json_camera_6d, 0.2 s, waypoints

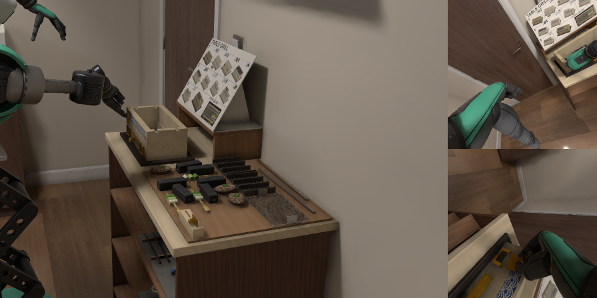R -392 -135 2060, 63 69 36, -37 -14 92, 0, tips 15 36 124, 16 57 125, 7 45 63, -10 43 56, -22 41 51. L -694 -441 2092, -5 94 34, -85 14 -51, 96, tips 15 12 123, 21 -106 124, 4 -106 125, -13 -107 122, -28 -104 102. Base. Camera 1525, 5 -94 -34
{"right": {"position": [-0.392, -0.135, 2.060], "rotation": [-0.680, 0.714, -0.169, -0.373, -0.138, 0.918], "gripper": 0.000, "thumb": [0.015, 0.036, 0.124], "index": [0.016, 0.057, 0.125], "middle": [0.007, 0.045, 0.063], "ring": [-0.010, 0.043, 0.056], "little": [-0.022, 0.041, 0.051]}, "left": {"position": [-0.694, -0.441, 2.092], "rotation": [0.523, 0.313, -0.793, -0.851, 0.140, -0.506], "gripper": 0.096, "thumb": [0.015, 0.012, 0.123], "index": [0.021, -0.106, 0.124], "middle": [0.004, -0.106, 0.125], "ring": [-0.013, -0.107, 0.122], "little": [-0.028, -0.104, 0.102]}, "base": [0.000, 0.000, 0.000]}

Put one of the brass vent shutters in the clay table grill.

{"right": {"position": [-0.387, -0.129, 2.065], "rotation": [-0.678, 0.716, -0.165, -0.374, -0.142, 0.917], "gripper": 0.000, "thumb": [0.016, 0.049, 0.120], "index": [0.018, 0.045, 0.121], "middle": [0.006, 0.045, 0.063], "ring": [-0.010, 0.044, 0.055], "little": [-0.021, 0.041, 0.051]}, "left": {"position": [-0.694, -0.441, 2.091], "rotation": [0.523, 0.313, -0.793, -0.851, 0.140, -0.506], "gripper": 0.096, "thumb": [0.015, 0.012, 0.123], "index": [0.021, -0.106, 0.124], "middle": [0.004, -0.106, 0.125], "ring": [-0.013, -0.107, 0.122], "little": [-0.028, -0.104, 0.102]}, "base": [0.000, 0.000, 0.000]}
